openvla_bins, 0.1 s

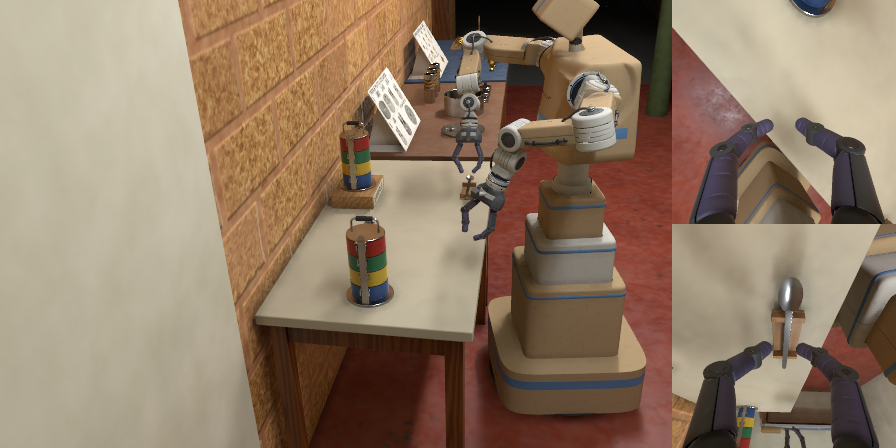R 476 -198 2374, -3 100 4, 96 3 -26, 28, tips 0 -22 146, 0 22 147. L 379 22 1841, -35 84 41, -62 -53 58, 25, tips 0 21 145, 0 -20 146. Base. Camera 1722, -9 -89 -44

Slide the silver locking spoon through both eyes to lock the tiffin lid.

129 136 129 128 128 128 57 128 128 128 128 128 128 128 128 128 128 128 128 51 128 128 128 128 128 128 128 128 128
